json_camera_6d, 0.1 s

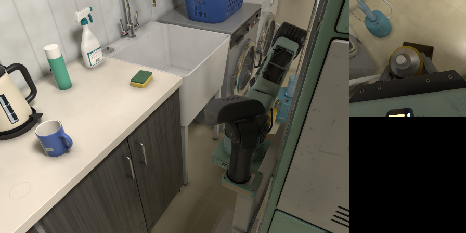R 541 -65 1471, 60 37 71, 50 52 -69, 62. Camera 1510, -5 -78 -63
{"arm": {"position": [0.541, -0.065, 1.471], "rotation": [0.626, -0.769, -0.131, 0.496, 0.522, -0.694], "gripper": 0.062}}

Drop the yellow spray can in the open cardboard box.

{"arm": {"position": [0.541, -0.049, 1.483], "rotation": [0.626, -0.769, -0.131, 0.496, 0.522, -0.694], "gripper": 0.051}}
